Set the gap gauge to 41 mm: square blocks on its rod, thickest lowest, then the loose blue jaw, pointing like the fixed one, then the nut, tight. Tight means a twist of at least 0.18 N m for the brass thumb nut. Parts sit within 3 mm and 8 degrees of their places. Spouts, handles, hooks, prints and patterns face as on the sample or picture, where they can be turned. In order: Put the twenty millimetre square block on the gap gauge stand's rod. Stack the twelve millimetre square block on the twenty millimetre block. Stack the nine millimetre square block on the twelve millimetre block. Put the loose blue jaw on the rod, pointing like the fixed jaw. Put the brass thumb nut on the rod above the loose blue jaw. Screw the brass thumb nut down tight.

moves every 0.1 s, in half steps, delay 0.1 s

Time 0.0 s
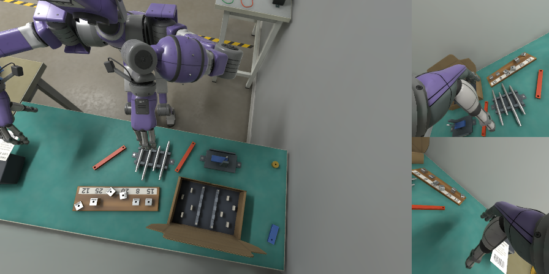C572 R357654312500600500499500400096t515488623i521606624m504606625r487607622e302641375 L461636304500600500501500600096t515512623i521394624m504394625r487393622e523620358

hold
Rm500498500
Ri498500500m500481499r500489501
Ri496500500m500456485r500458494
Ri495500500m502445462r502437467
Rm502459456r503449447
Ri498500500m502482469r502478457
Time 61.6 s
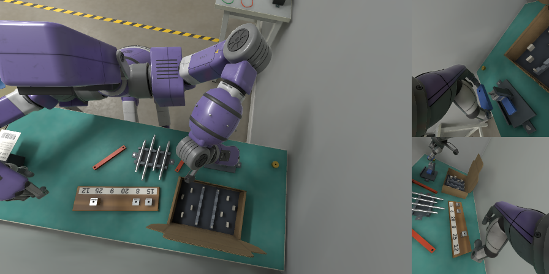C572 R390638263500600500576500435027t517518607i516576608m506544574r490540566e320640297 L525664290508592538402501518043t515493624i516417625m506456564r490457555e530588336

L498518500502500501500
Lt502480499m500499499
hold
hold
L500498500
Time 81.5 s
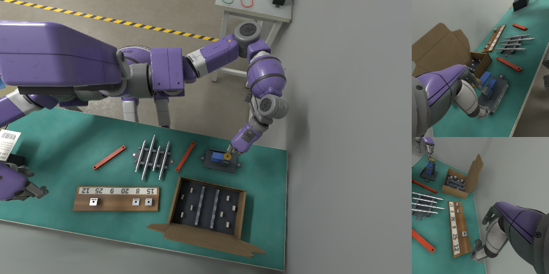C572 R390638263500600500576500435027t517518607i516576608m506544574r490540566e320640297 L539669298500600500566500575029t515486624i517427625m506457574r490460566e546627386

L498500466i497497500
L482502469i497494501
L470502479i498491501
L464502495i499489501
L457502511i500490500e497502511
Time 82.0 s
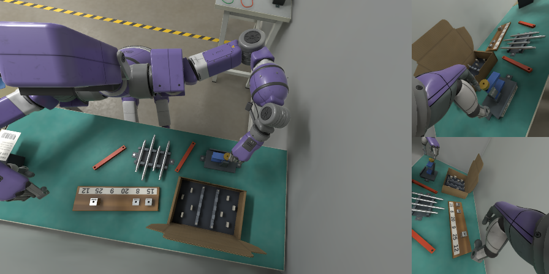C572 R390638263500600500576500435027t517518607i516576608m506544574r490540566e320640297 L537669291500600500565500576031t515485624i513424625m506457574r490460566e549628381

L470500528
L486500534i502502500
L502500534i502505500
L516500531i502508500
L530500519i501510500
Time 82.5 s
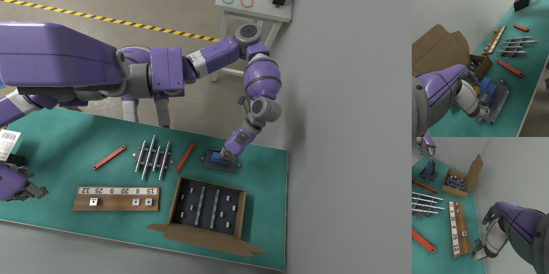C572 R390638263500600500576500435027t517518607i516576608m506544574r490540566e320640297 L532669299500600500566500575036t515486624i516413625m506457574r490460566e545627388

L539502507i500511500
L538502488i499508500
L529502474i498503500
L510500467i498500500
L496500466i497497500
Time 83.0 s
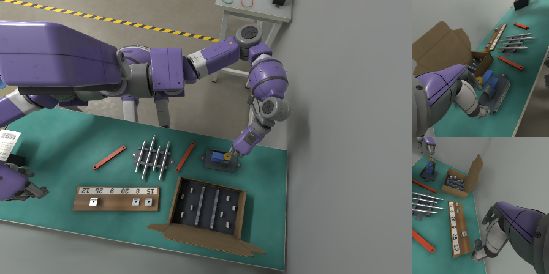C572 R390638263500600500576500435027t517518607i516576608m506544574r490540566e320640297 L539669296500600500566500575028t515485624i516429625m506457574r490460566e547628384

L481502472i498494501
L468502481i498491501
L462500497i499490501
L458500513i500491500
L473500515i502499500
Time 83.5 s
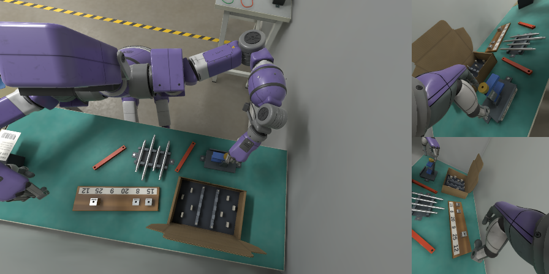C572 R390638263500600500576500435027t517518607i516576608m506544574r490540566e320640297 L533669292500600500565500576034t515485624i513416625m506457574r490460566e548628382

hold
Li502504500
Li502506500
L499500502i501507500
Li501507500
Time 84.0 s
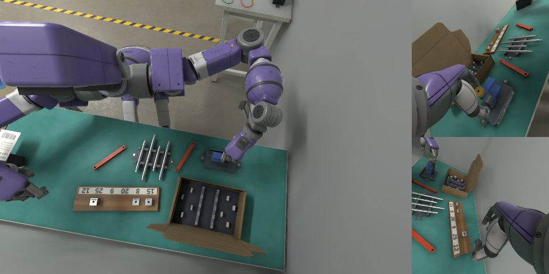C572 R390638263500600500576500435027t517518607i516576608m506544574r490540566e320640297 L532670293500600500566500575035t515486624i515416625m506457574r490460566e548628382

Li501508500
Li501509500
hold
L501500506i500510499
L500502510
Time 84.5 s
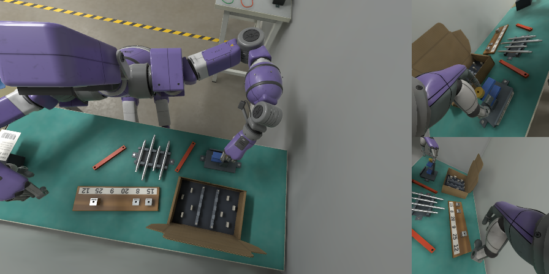C572 R390638263500600500576500435027t517518607i516576608m506544574r490540566e320640297 L531670293500600500566500575034t515486624i516417626m506457574r490460566e548628383

L499502513i500511499
L500500515
L503500514i500511499
L505500513i500511499
L507500513
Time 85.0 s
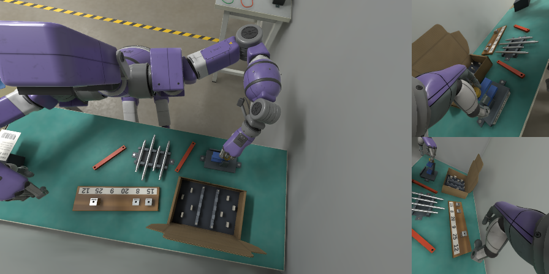C572 R390638263500600500576500435027t517518607i516576608m506544574r490540566e320640297 L531670297500600500566500575032t515486624i516420625m506457574r490460566e546627386

L509500512i499510499
L511500512
L513500511
L515500509i499506499
L514500507
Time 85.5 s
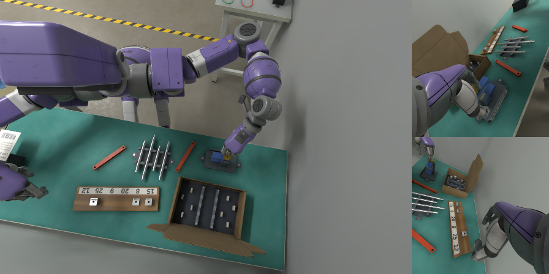C572 R390638263500600500576500435027t517518607i516576608m506544574r490540566e320640297 L532670299500600500566500575029t515486624i516427625m506457574r490460566e545626388

L514500505i499502500
L511500503i499495501
L513500503i500493501
L513500501i500493500
L512500497i500494500
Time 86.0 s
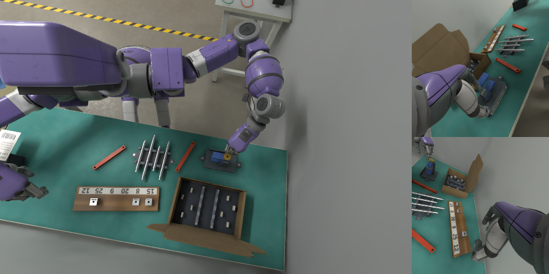C572 R390638263500600500576500435027t517518607i516576608m506544574r490540566e320640297 L536670300500600500566500575030t515485624i515424625m506457574r490460566e545627389

L511502495i500495500
L511502493i499495500
L510502491i499495500
L510502489i498494500
L509502485
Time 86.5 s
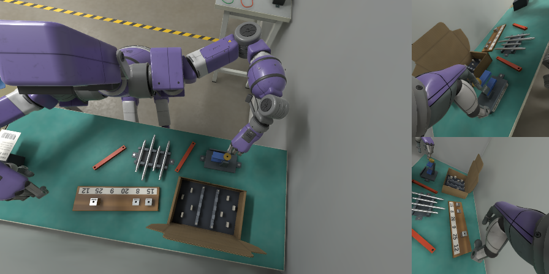C572 R390638263500600500576500435027t517518607i516576608m506544574r490540566e320640297 L538670299500600500566500575031t515485624i516423625m506457574r490460566e546627388

L505502486i498493500
L504500484
L498500500500500500500i498491500
L495502505
Li500492500
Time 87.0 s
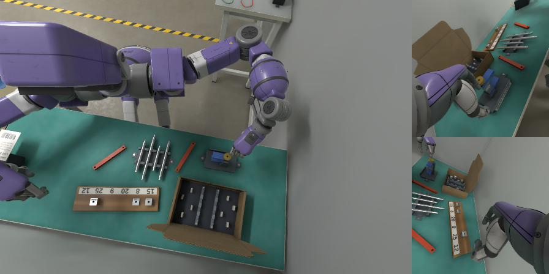C572 R390638263500600500576500435027t517518607i516576608m506544574r490540566e320640297 L540670298500600500566500576032t515486624i513421625m506457574r490460566e546627386

hold
Li501494501
Li502494501
L496502501500498500500t500496500i502501500
L500504506502484500500t500497500i502503500
L503504505502470500500t500491499i502509499m500500499r500500499
L500502485501464498500t501485498i502516498m500500497r500500497
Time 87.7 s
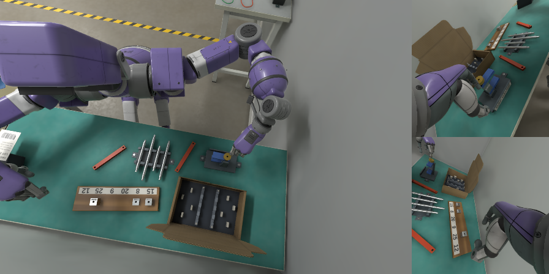C572 R390638263500600500576500435027t517518607i516576608m506544574r490540566e320640297 L540670299500600500562500579030t515483624i515421625m506457574r490460566e545626388

L493500463500462500500t501481496i502519496
L475500457500462500500t500504501i500496501m500500502r500500502
L462500462500460500500m500500502
L451502475500460498500i498489502m500500502
L451504484498458500500m500500501
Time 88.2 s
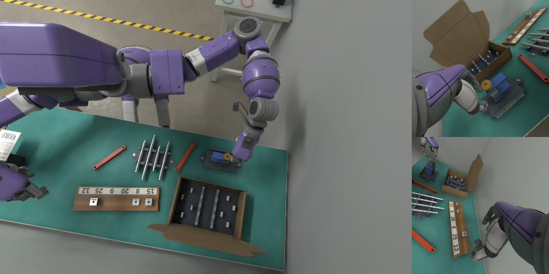C572 R390638263500600500576500435027t517518607i516576608m506544574r490540566e320640297 L535670291500600501528499596021t515478624i516427625m506457573r490460566e544618386

L467502492498450500500
L487500497498446500500t500501500
L498500499498464500500
hold
hold
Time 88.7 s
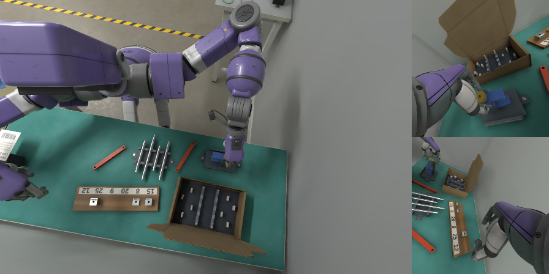C572 R390638263500600500576500435027t517518607i516576608m506544574r490540566e320640297 L529671289500600500493500600025t515481624i515426625m506457574r490460566e539608386

hold
L502498501t500496500i500503500
L504498501t500495500i500505500
L504498501t500495500
L502500500500502500500t500496500i500505500
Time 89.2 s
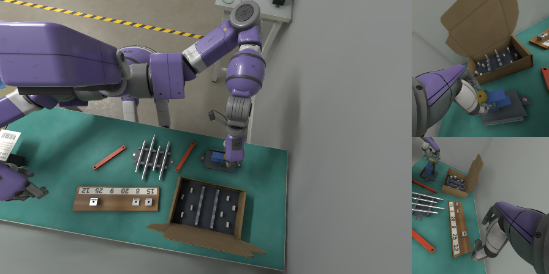C572 R390638263500600500576500435027t517518607i516576608m506544574r490540566e320640297 L530670289500600500493500600019t515477624i515429625m506457574r490460566e539608386

L500500500500514500500t500496500i500505500
L500500500500526500500t500496500i500505500
L500500500500532500500t500501500i500503500
L500500500500534500500t501485496i503516495m500499499r500500498
L500500500500536500500t502469488i505531487m500500497r500500497
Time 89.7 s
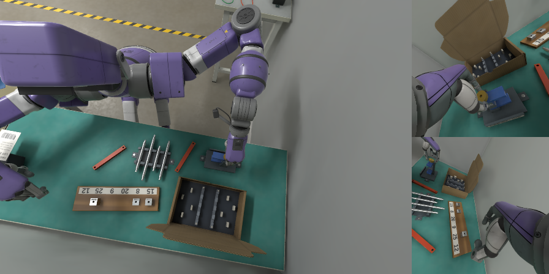C572 R390638263500600500576500435027t517518607i516576608m506544574r490540566e320640297 L530670289500600500511500599015t516475625i515433626m506457574r490460566e542614386

L500500500500536500500t504458479i508540478
L498500500500534502500t504459480m500500497r500500497
L498500500500534500500m500500497r500500497
L500500500502534500500m500500497r500500497
L500500500502536500500m500500497r500500497
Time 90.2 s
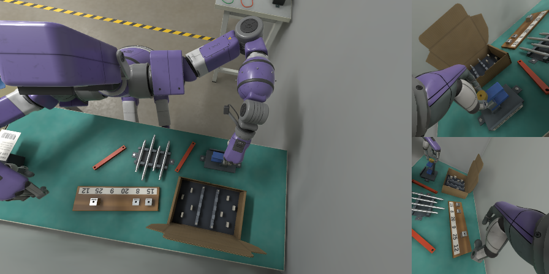C572 R390638263500600500576500435027t517518607i516576608m506544574r490540566e320640297 L530670289500600500540500592011t517471624i515435625m507457570r490460561e546622384

L498500500500536500500
L498500500500534500500t501461481m500500497r500499497
L498500500500534500500
L498500500500534500500t500461481i508540479m500500497r500499498
L498500500500536500500
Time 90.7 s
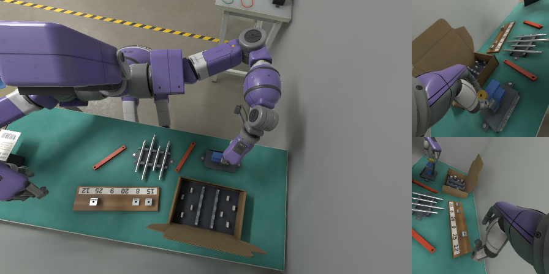C572 R390638263500600500576500435027t517518607i516576608m506544574r490540566e320640297 L530670289500600500566500575011t519471624i515435625m507457565r490459557e549627378

L498500500502534500500m500499498r500499499
L498500500502526500500
L498500500500518500500
L499500502500514500500t498461480i508540478m500499499r499499499
L499500502502512500500
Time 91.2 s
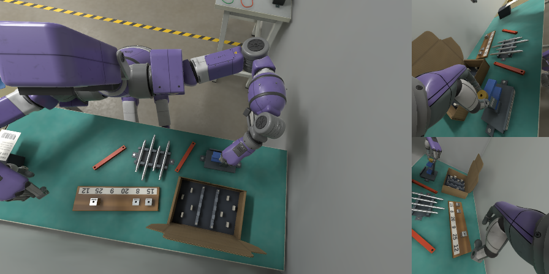C572 R390638263500600500576500435027t517518607i516576608m506544574r490540566e320640297 L530670289500600499581500558011t521471624i515435625m507456563r490458556e552630373

L499500502502512500500t497461481
L497500503500512500500
L497498503500512500500
L499500502502512500500
L499500502502512500500t496462481
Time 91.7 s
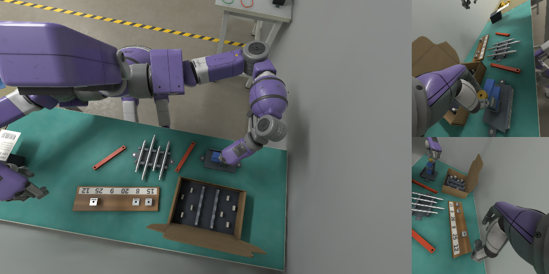C572 R390638263500600500576500435027t517518607i516576608m506544574r490540566e320640297 L530670289500600500587500550011t520471624i515435625m507455562r489457555e552631370

L499500502500512500500
L499500502500512500500
L499500502502512500500
L499500502502512500500t495462481i508541477
L499500502500512500500
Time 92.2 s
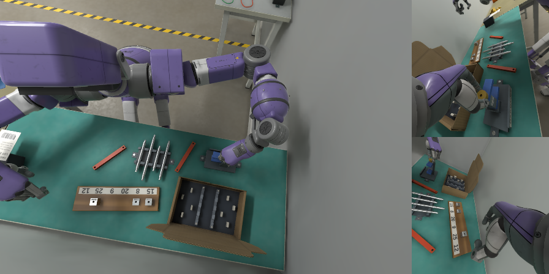C572 R390638263500600500576500435027t517518607i516576608m506544574r490540566e320640297 L530670289500600500591500541011t520471624i515435625m507455562r489457555e553633368

L499500502500514500500
L500500500500496500500
Lt494462481
hold
hold
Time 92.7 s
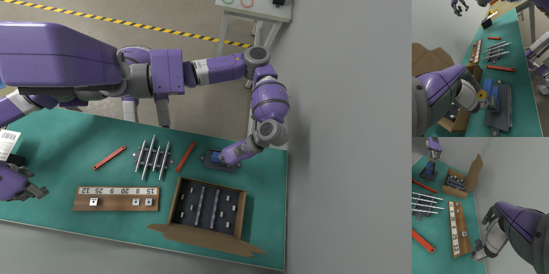C572 R390638263500600500576500435027t517518607i516576608m506544574r490540566e320640297 L530670289500600499592500540011t519471624i515434625m507455562r489457555e553633368

hold
Lt496478492i504525490
Lt499498500i500503500
Lt500501500i500499500
Lt499501500i500498500
Lt499501499i500498499
Lt499502500i500498500
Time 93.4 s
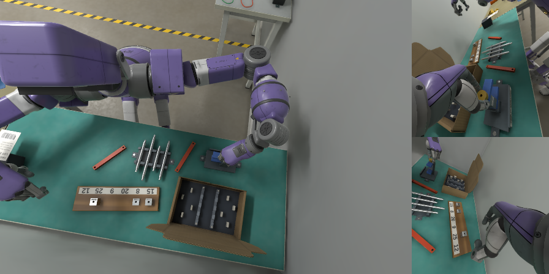C572 R390638263500600500576500435027t517518607i516576608m506544574r490540566e320640297 L530670289500600499592500540015t520473624i515432625m507455562r489457555e553633368

Lt497509500i500492500m500501504r500501503
Lt496511500i500491500m500501506r501503506
Lt497508500i501494500r501502508
Lt498503500m500500506
L500490500m500500506r500500504
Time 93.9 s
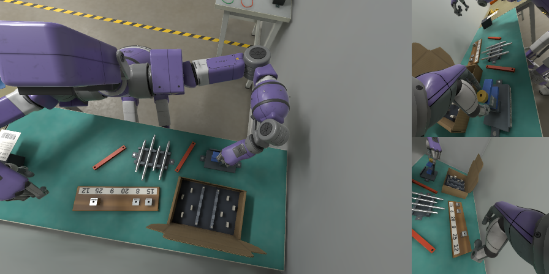C572 R390638263500600500576500435027t517518607i516576608m506544574r490540566e320640297 L530670289500600500592500540029t516484624i515423625m507456569r490459563e553633368

L500472500
L500448502r500500502
L502428508r500500501
L503414520m500500501
L507410535
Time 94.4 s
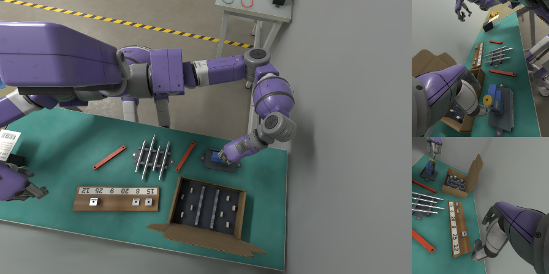C572 R390638263500600500576500435027t517518607i516576608m506544574r490540566e320640297 L530656291500600499592500540029t516484624i516423625m507456574r490460566e553633366

L509414551502500500500
L511416561
L511422561
L511428559e500502500
L511438551
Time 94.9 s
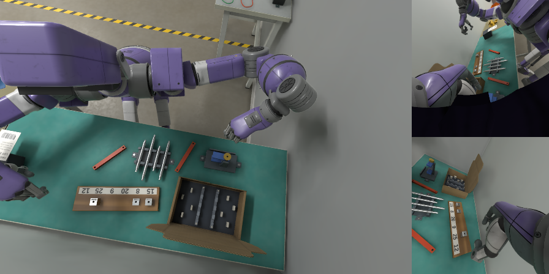C572 R390638263500600500576500435027t517518607i516576608m506544574r490540566e320640297 L533635305500600500592500540029t516484624i516423625m507456574r490460566e553632369

L508452539
L504470524e500494494
L503486512e500496500
Le500496500
hold
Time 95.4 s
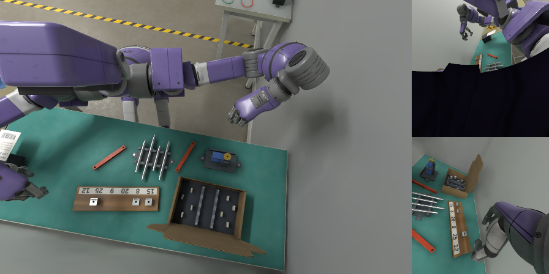C572 R390638263500600500576500435027t517518607i516576608m506544574r490540566e320640297 L534628311500600500592500540029t516484624i516423625m507456574r490460566e553632368

hold
hold
hold
hold
hold
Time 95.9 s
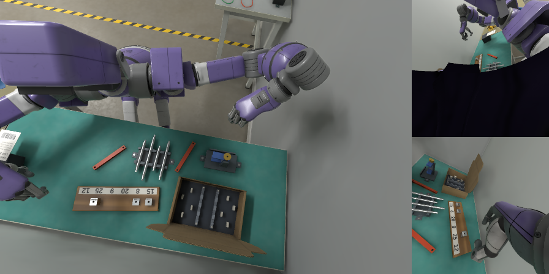C572 R390638263500600500576500435027t517518607i516576608m506544574r490540566e320640297 L534628311500600500592500540029t516484624i516423625m507456574r490460566e553632368

hold
hold
hold
hold
hold
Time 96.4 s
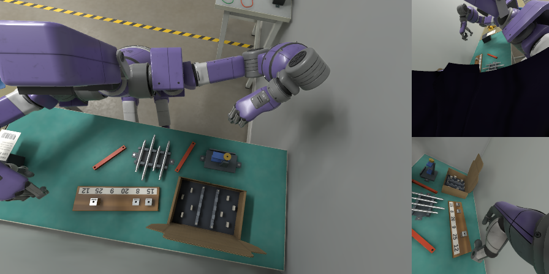C572 R390638263500600500576500435027t517518607i516576608m506544574r490540566e320640297 L534628311500600500592500540029t516484624i516423625m507456574r490460566e553632368

done
